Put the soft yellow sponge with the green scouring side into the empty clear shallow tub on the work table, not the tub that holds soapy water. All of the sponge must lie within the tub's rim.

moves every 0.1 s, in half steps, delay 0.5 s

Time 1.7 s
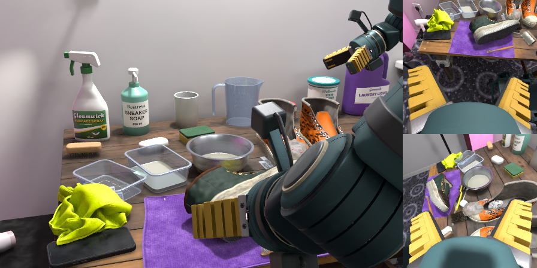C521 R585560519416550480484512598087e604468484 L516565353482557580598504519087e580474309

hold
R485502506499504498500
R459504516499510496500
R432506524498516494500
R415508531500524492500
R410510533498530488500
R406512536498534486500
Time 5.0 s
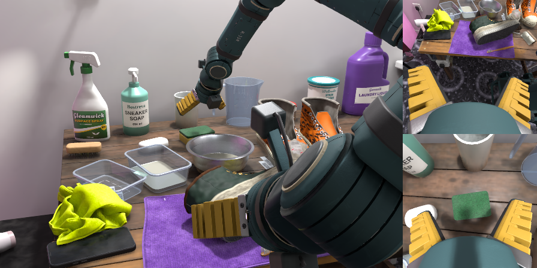C521 R500600558474581552589500545087e550502485 L516565353482557580598504519087e580474309

R489560514498500501500
R492554515
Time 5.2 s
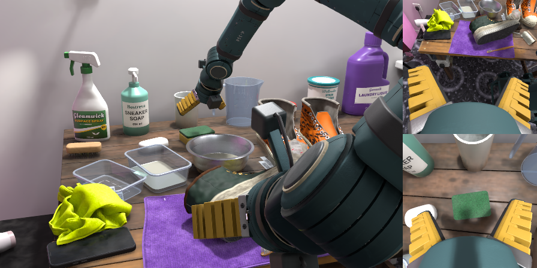C521 R500600558474581552589500545087e550502485 L516565353482557580598504519087e580474309

R495546512
R495538510
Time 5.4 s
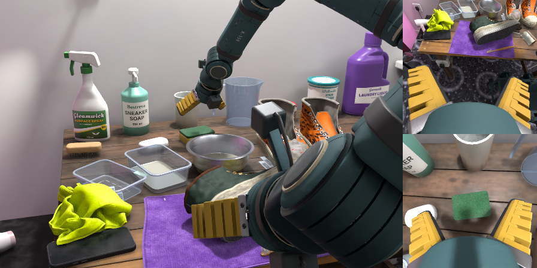C521 R500602559474581552589500545087e550503486 L516565353482557580598504519087e580474309

R494530508
R498520507
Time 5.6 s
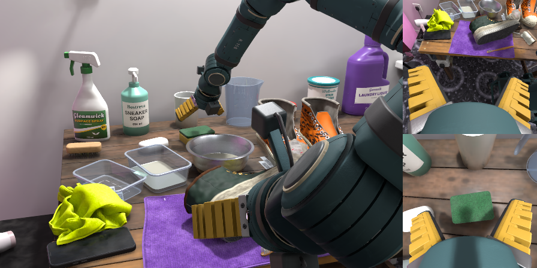C521 R499607560474581552589500545087e549506486 L516565353482557580598504519087e580474309

R499512502
hold
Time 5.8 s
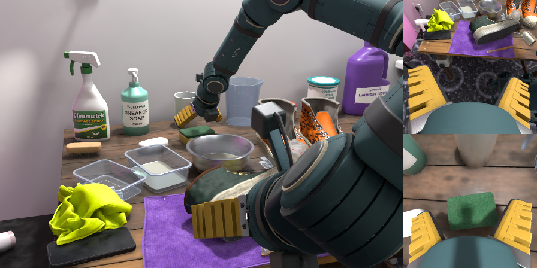C521 R498612561474582551589500545087e548512489 L516565353482557580598504519087e580474309

hold
R500498500500500500473
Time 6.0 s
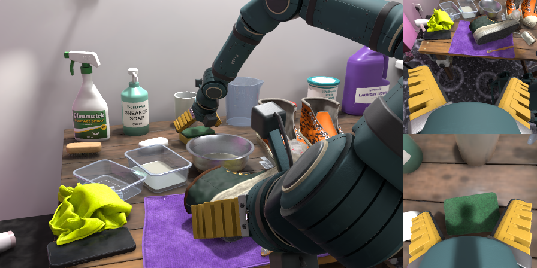C521 R498616562474582551589500545087e548516490 L516565353482557580598504519087e580474309

hold
R500500500
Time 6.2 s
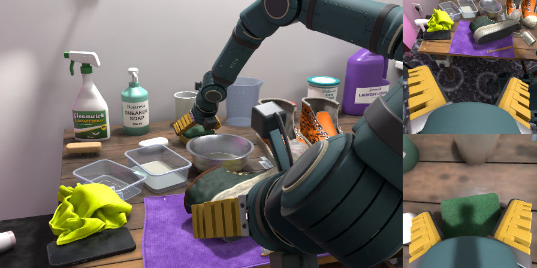C521 R497618563474582551589500545087e547519490 L516565353482557580598504519087e580474309

hold
hold
hold
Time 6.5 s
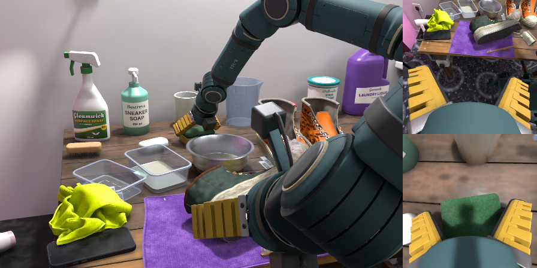C521 R497618563474582551589500545087e547519490 L516565353482557580598504519087e580474309

R499500498
R499488498
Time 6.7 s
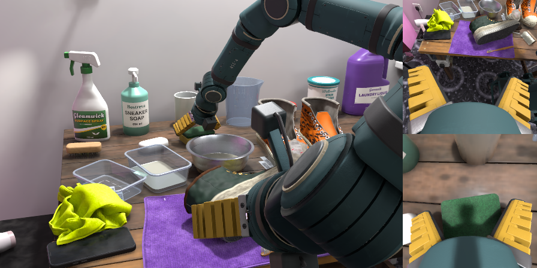C521 R497618563474582551589500545087e547519490 L516565353482557580598504519087e580474309

R499472498500498500500
R497456497500490500500
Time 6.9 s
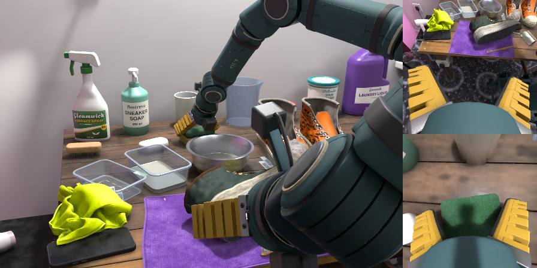C521 R497618563474582552589500545074e547519490 L516565353482557580598504519087e580474309

R496446495500484500500
R493446492499476498500
